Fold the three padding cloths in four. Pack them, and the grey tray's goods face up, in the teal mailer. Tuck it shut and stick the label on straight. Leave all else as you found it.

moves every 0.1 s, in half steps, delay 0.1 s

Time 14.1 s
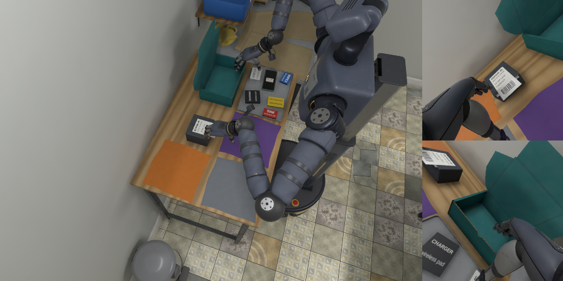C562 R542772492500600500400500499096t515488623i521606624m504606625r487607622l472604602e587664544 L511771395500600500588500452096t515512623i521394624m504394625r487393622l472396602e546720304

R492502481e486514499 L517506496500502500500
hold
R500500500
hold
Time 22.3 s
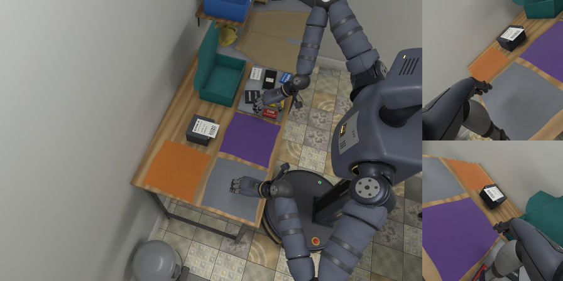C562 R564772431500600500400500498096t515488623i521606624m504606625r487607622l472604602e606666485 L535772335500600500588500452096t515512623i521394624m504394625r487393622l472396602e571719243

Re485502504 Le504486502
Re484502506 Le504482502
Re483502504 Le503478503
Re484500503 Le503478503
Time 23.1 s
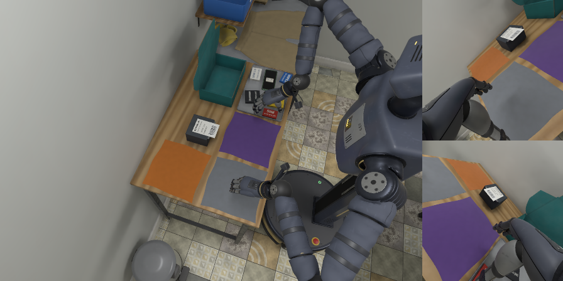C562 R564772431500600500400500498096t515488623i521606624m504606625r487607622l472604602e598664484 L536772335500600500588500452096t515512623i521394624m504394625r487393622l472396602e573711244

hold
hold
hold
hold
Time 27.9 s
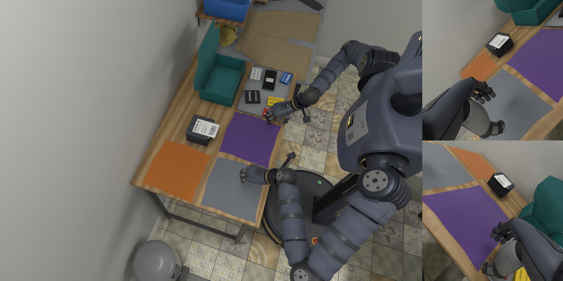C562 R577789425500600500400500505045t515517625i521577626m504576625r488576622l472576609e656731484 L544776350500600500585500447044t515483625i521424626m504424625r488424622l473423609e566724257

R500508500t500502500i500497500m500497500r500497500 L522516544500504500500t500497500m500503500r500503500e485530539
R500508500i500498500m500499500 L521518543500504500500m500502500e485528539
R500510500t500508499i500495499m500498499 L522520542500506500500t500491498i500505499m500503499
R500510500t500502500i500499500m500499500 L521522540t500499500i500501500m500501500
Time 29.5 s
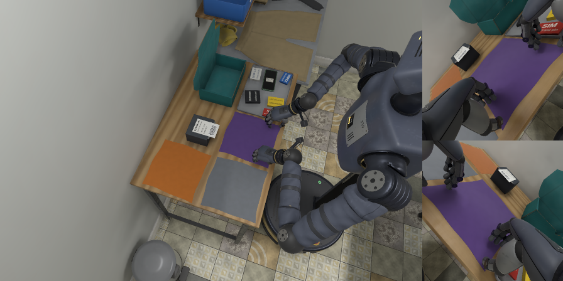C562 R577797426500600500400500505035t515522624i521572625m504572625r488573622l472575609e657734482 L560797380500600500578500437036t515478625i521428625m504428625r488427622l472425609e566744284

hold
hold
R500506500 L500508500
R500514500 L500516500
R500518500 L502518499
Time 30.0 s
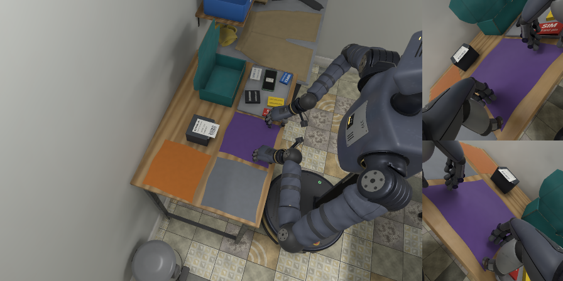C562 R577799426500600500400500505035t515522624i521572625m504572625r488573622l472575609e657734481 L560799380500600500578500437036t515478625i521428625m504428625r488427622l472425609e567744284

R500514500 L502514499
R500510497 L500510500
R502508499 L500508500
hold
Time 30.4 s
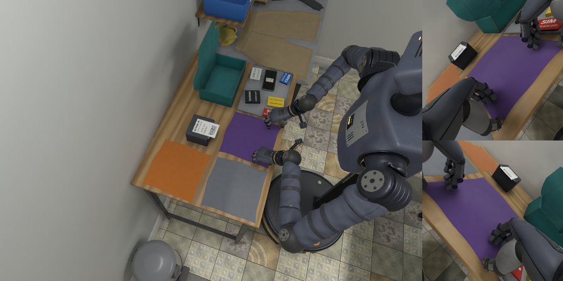C562 R577801425500600500400500505035t515522624i521572625m504572625r488573622l472575609e658735481 L560801380500600500578500437036t515478625i521428625m504428625r488427622l472425609e567745284

R500502500
hold
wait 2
R500502500 L500502500
R500504500
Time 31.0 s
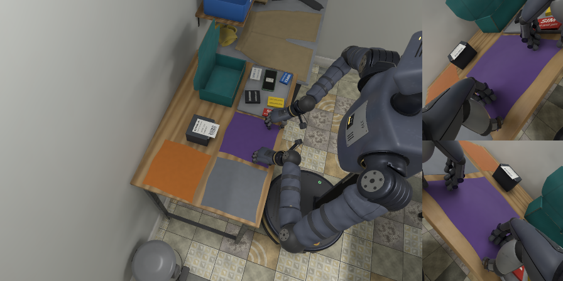C562 R577801425500600500400500505035t515522624i521572625m504572625r488573622l472575609e658735480 L560801380500600500578500437036t515478625i521428625m504428625r488427622l472425609e568745284

L500504500
R500506500
L500504500
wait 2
L500506500
hold
Rt501500500
hold
Lm500499500
Rt501504500i500496500m500496500r500495500l500495500 Lt500495500i500504500m500504500r500504500l500504500
Rt500505500i500495500m500495500l500494500 Li500505500m500505500r500505500l500505500
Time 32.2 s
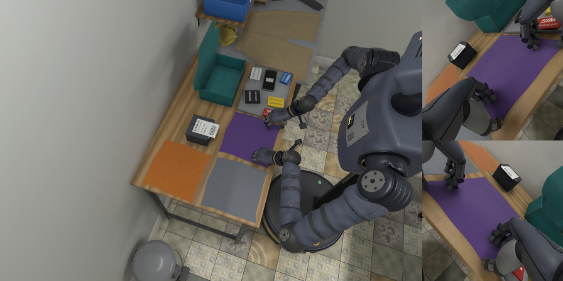C562 R577801425500600500400500505033t515522624i521570625m504570625r488570622l472572609e657735480 L560802380500600500578500437033t515478625i521430625m504430625r488429622l472428609e568745284

Ri500495500m500495500r500495500l500494500 L500504500t500495500i500505500m500505500r500505500l500505500
Rt500505500i500495500m500495500r500495500l501495500 Lt500495500i500505500m500505500r500505500l500505500
Rt501505500i500495500m500495500r500495500l501495500 Lt501495500i500505500m500505500r500505500l500505500
Rt501505500i500494500m500495500r500495500l500495500 L499506498t501495500i500506500m500505500r500505500l500505500
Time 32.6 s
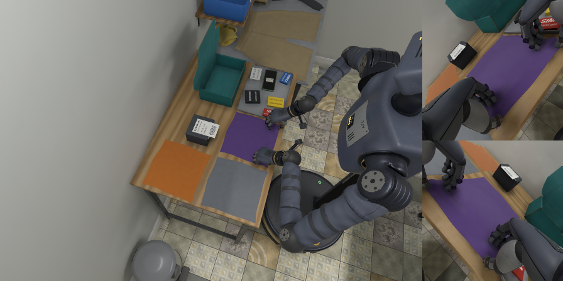C562 R577801425500600500400500505024t515526625i521565626m504564625r488565622l473566609e657735480 L560802380500600500578500437023t515473625i521434626m504436625r488435622l472433609e568745284

Rt501505500i500494500m500495500r500495500l500496500 Lt500495500i500506500m500505500r500505500l500505500
Rt500505500i500494500m500495500r500495500l500496500 Lt500495500i500507500m500505500r500505500l500505500
Rt500505500i500493500m500495500r500494500l500495500 Lt500495500i500507500m500505500r500505500l500505500
Rt500505500i500492499m500495500r500494500 Lt500494500i500508499m500505500r500505500l500505500
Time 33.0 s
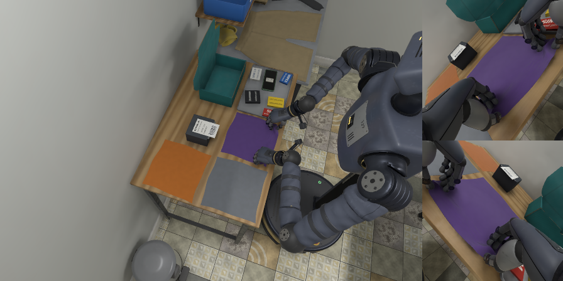C562 R577801425499600500400499505013t515531625i521559626m504558625r488558622l472560609e658735480 L560801380500600501578501437012t515467625i521440626m504442625r488441622l472440609e568745284

Rt500506500i500492499m500495500r500494500l500495500 Lt500494500i500509499m500505500r500505500l500505500
Rt500506500i500492499m500495500r500494500l500495500 Lt500494500i500508499m500505500r500505500l500505500
R503508503t500506500i499493499m500495500r500494500l500495500 Lt500494500i499508499m500506500r500506500l501505500
Rt500507500i499492498m500494500r500494500l500495500 L500508497t500493500i499508498m500506500r500506500l501505500
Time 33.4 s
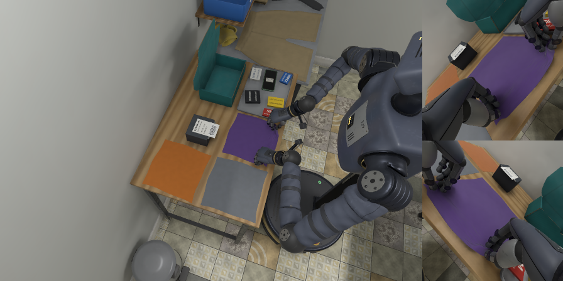C562 R577801425499600500400500505001t515536625i522552626m504552626r487550622l472554609e658735480 L560801380500600500578501437000t515462626i521448626m504448626r488449622l472447609e568745284

Rt500503499m500494499l500495500 Lt500495499m500507499r500505500l500505500
Rt501516495i499490496m500495497 Lt501484494i499508497m500505497
R503508503t503528488i498483493m501492495 Lt502472488i498513495m501508496l500502500
Rt505538482i497479490m501490494 Lt504464482i498517492m501509495
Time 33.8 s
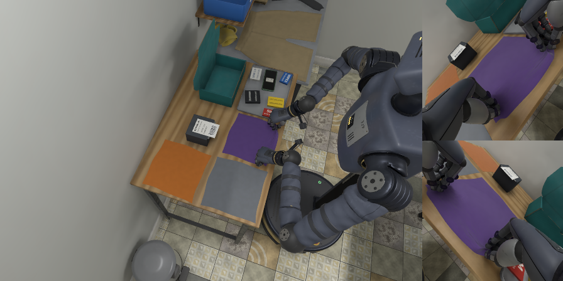C562 R577801425500600500400500505000t514537625i520551626m504551626r487547622l472549609e658735480 L560802380500600500578500437000t514459625i518451625m504450626r488453622l472451609e568745284

Lm501510495
Ri499478490
hold
R501508504 L499506496
Lt505467483
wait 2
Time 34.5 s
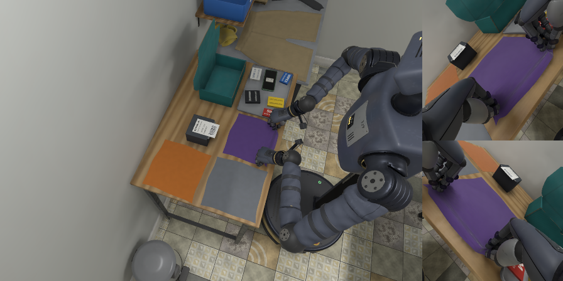C562 R577801425499600500400499505000t514537625i521551626m503551626r488547622l472549609e658735480 L560802380500600500578500437000t514457625i521452625m504450626r488453622l472451609e568745284

hold
L497508497
hold
hold
R501510504 L497506497
hold
R501508504
L497508497
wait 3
R501502504 L497502497
R500496503 L497496497
R498486504 L496486498
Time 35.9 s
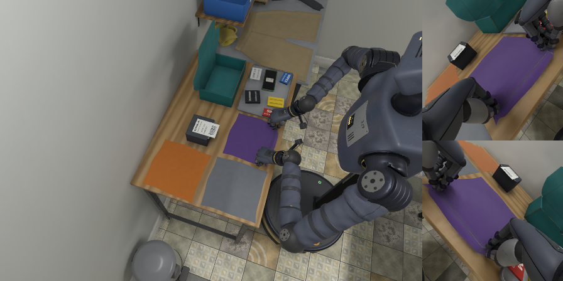C562 R577801425500600500400500505000t514537625i521551626m503551626r488547622l472549609e658735480 L560801380500600500578500437000t514457624i521451625m504450626r488453622l472451609e568745284

R495476504 L493476501500502500500
R491470505500500497500 L490470503499502498500
R485468504499500496500 L487468503499500496500
R480468507498500494500 L482468507498500494500
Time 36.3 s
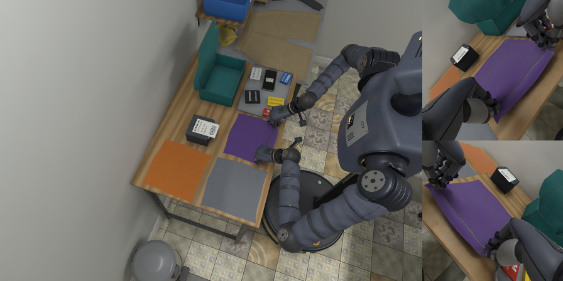C562 R575795426502600500400502505000t514537625i521551626m503552626r488547622l472549609e655734482 L558795381501600500578499437000t514457624i521451625m504450626r488453622l472451609e565743285

R477470509498500494500 L478470508498500494500
R477472509499500493500 L477472509498500494500
R477474509496500493500 L475476508496500493500
R474476509496500493500 L472478510496500493500e473480515
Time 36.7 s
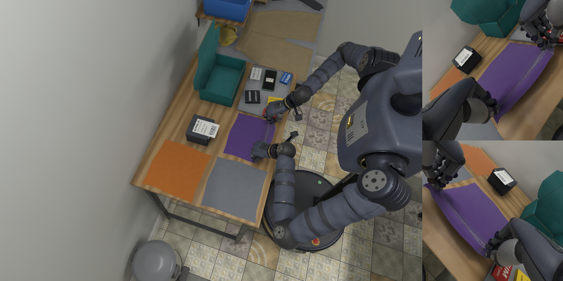C562 R570789428506600498400507505000t514537625i521551626m503552626r488547622l472549609e650732484 L553789382506600497577494437000t514457624i521451625m504450626r488453622l472451609e561740287

R471480512498500491500 L472480510496500493500
R472484510498500491500 L471482509496500493500
R475486511498500494500 L474486509499500493500
R480490507499500496500 L481490506499500496500
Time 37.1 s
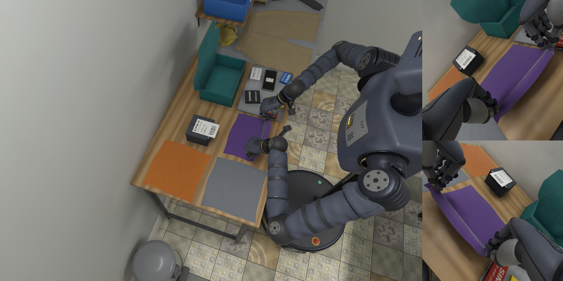C562 R565785430512599496401512505000t514537625i521551626m503552626r488547622l472549609e644732485 L548785385512599495577488437000t514457624i521451625m504450626r488453622l472451609e556737290

R485494504 L487492503497500497500
R494496502499500498500 L494498502499500498500
R498498501 L498500501
hold
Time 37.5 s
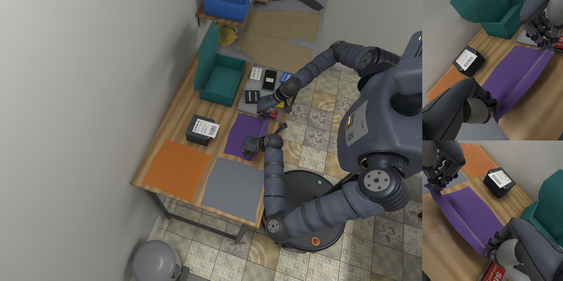C562 R563784431514599495401514505000t514537625i521551626m503552626r488547622l472549609e643732485 L546784385513599495577486437000t514457624i521451625m504450626r488453622l472451609e555736291

hold
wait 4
R496500501 L494500500
R488500505 L488502502499500498500
R481502508500500497500 L481502506
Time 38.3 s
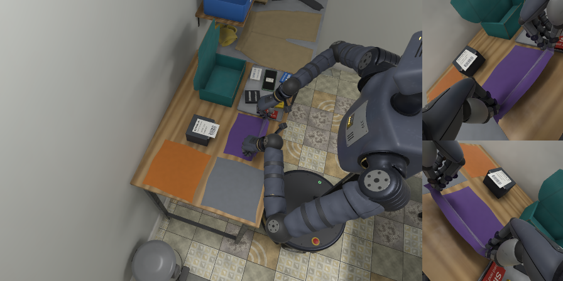C562 R561784431514599495401514505000t514537625i521551626m503552626r488547622l472549609e642732485 L544785386514599494577486437000t514457624i521451625m504450626r488453622l472451609e555736291

R475504511499500496500 L475502511499500496500
R469504513499500496500 L469502513499500496500
R466504516497500497500 L466504513499500496500
R465506514497500497500 L468506512499500496500
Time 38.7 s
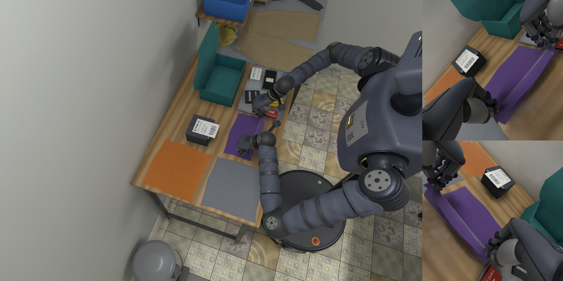C562 R556785434517598494402517505000t514537625i521551626m503552626r488547622l472549609e637733484 L539785388517598493576483437000t514457624i521451625m504450626r488453622l472451609e553735294

R466508513499500496500 L468508512499500496500
R466512513499500496500 L466512513499500496500
R468516512499500496500 L465514511499500496500
R468518512499500496500 L468518512499500496500
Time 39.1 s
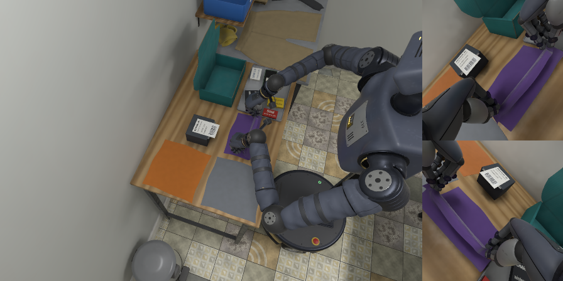C562 R549788437520598493402520505000t514537625i521551626m503552626r488547622l472549609e632735482 L532788391520598493575480438000t514457624i521451625m504450626r488453622l472451609e552734299

R469520510499500496500 L469520510497500497500e491492521
R472522510 L471522509497500497500
R472522510499500498500 L471522509
R474524509499500498500 L474526509500500497500
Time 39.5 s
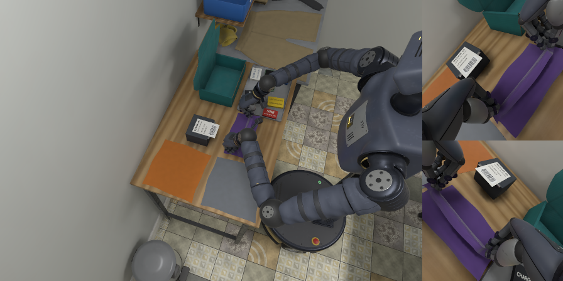C562 R542792439523597492403523504000t514537625i521551626m503552626r488547622l472549609e627736479 L525792393523597491575477438000t514456624i521451625m504450626r488453622l472451609e551733303

R475526508499500498500 L475526508
R478524508 L480526507
R482522507 L484522506499500498500
R488518505502500499500 L488518502
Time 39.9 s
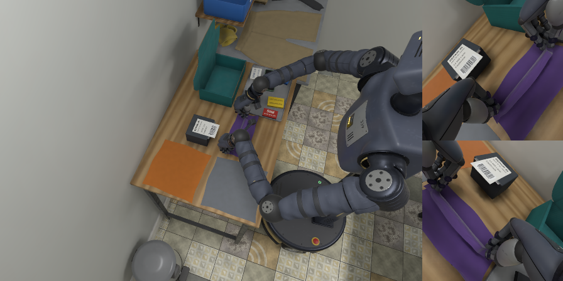C562 R538798441524597491403524504000t514537625i521551626m503552626r488547622l472549609e624738477 L521798395524597491574475438000t514456624i521451625m504450626r488453622l472451609e551734307

R493514504 L491512502
R497506503500500500500
L500502500
hold
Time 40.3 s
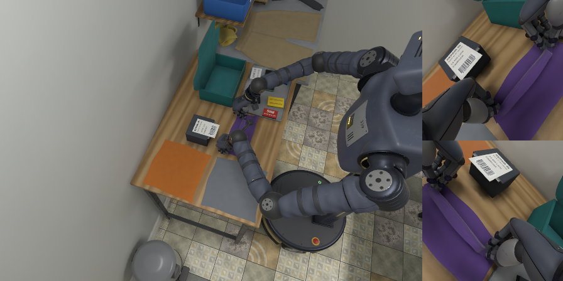C562 R537800441524597491403524504000t514537625i521551626m503552626r488547622l472549609e623739476 L520799395525596491574475438000t514456624i521451625m504450626r488453622l472451609e551734309

hold
R500500500
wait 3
Rt505535483i498480491r500501500 Lt505469484i498517492m501509495
Rt503523490i499492497m501498497r499507500l498506501 Lt504482491i499505498m500501497r499493501l499494501
Rt501500498i500510501m501511500r499516502l499516501 Lt502507499i500489500m500487499r499483501l498482501
Rt501486499i500520501m501515500r499522500l500523500 Lt502517501i501480500m500482500r500480500l500479500
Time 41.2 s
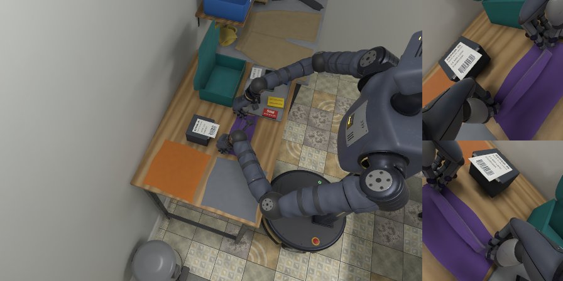C562 R537800441524597491403524504000t514538625i521552626m504555625r487554623l470556610e623739476 L520800395524596490574475438000t515455623i521447626m503446625r487446623l471444610e551734309

Rt501482500i500521500m500519500r500517499l502517499 Lt501522501i501481499m501485499l501482499
Rm500512499r501510499 Lt500518501i500486500m501489500r501492499l501491499
Rt500494500i500506498m500506500r501505499l501504500 Lt499509500i499495500m500495500r500494499l501495499
Rm500501500
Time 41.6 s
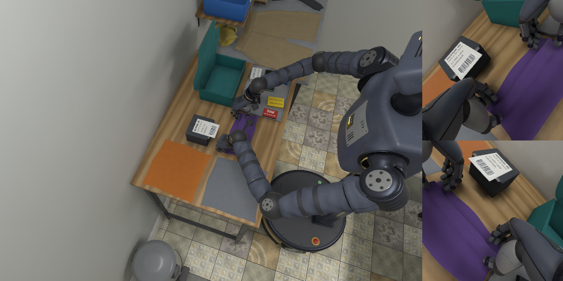C562 R537800441524597491403524504036t515521624i521572626m504572625r487571622l472573609e623739476 L520800395524596490574475438033t516477624i522428625m504429625r487431622l472427609e551734309

Rr500501500
hold
hold
L500500500
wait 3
R500498500 L500498500
R497496500 L497496500
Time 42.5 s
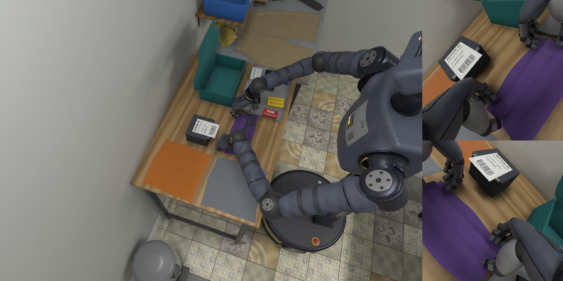C562 R537799441524597491403525504036t515521624i521572625m504572625r487572622l472575610e623739476 L520800395524596490574475438036t515479624i521428626m504428625r487427621l473425609e551734309

R496492501 L496492501
R496490501 L496490501
R497486500 L498486501
R500482500 L498482501
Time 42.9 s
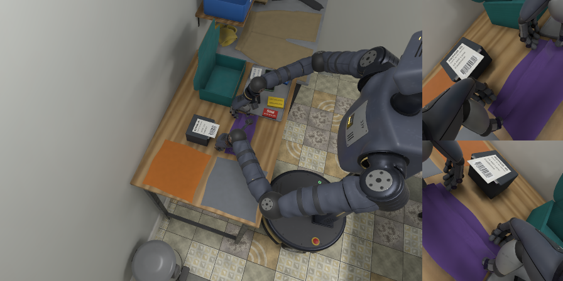C562 R536797441524597491403524504036t515521624i521572625m504572625r487572622l472575610e622738476 L519797395524596490574475438036t515479624i521428626m504428625r487427621l473425609e551733309

R500476500 L497476500
R500472500e496486511 L499472498
R502470499 L504470499
R506470498 L507468499
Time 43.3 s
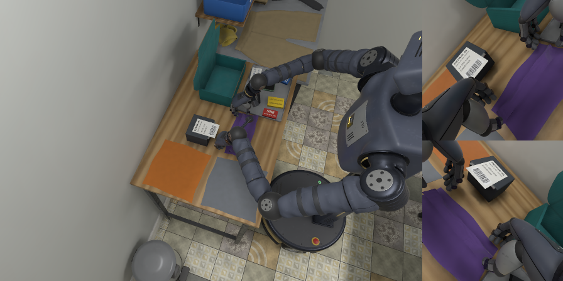C562 R536792441524597491403524504036t515521624i521572625m504572625r487572622l472575610e621736478 L519792395524597491574475438036t515479624i521428626m504428625r487427621l473425609e549731308

R509470498 L507470496
R507472499 L506472498
R506478498 L506478498
R504484499 L504486499
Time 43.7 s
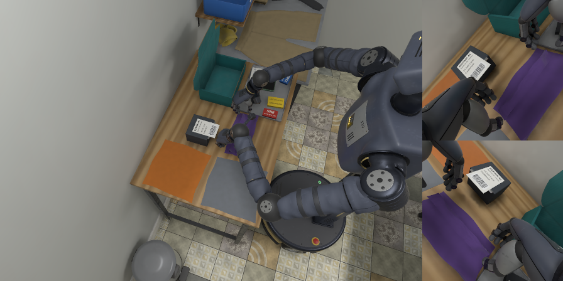C562 R537786441524597491403524504036t515521624i521572625m504572625r487572622l472575610e622734480 L521786395524597491575475438036t515479624i521428626m504428625r487427621l473425609e548730306

L503494500
hold
hold
hold
R505500496501500502500t500497500i500503500m500503500r500503500l500503500 L507500499500498503500t500503500i500497500m500497500r500497500l500497500
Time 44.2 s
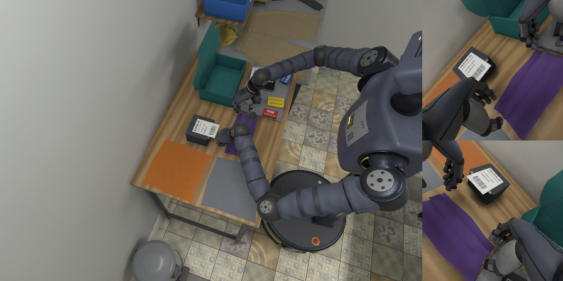C562 R538785441524597491403524504036t515521624i521572625m504572625r487572622l472575610e622734480 L521785395524596490574475438036t515479624i521428626m504428625r487427621l473425609e548729306

R512500495501500504500 L514500498502498506500
R520502493502502509500 L523500496504496507500e504504483
R525502492503502510500 L529502494503496510500
R528506490505502512500 L533506493503494513500
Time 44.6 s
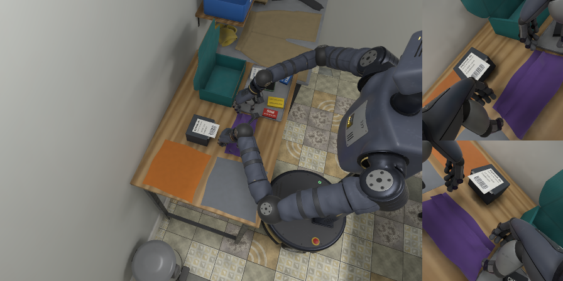C562 R540785440520598492402520505042t515519624i521575625m504575625r487575622l472577610e627734481 L524785395520598493577480439041t515481624i521425626m504425625r487425621l473422609e549731303

R529508488506502513500 L536510493504494515500
R529512488507500515500 L533512496504492515500
R528514490506500516500 L532516494504492515500
R526516491504502515500 L529516494504494515500
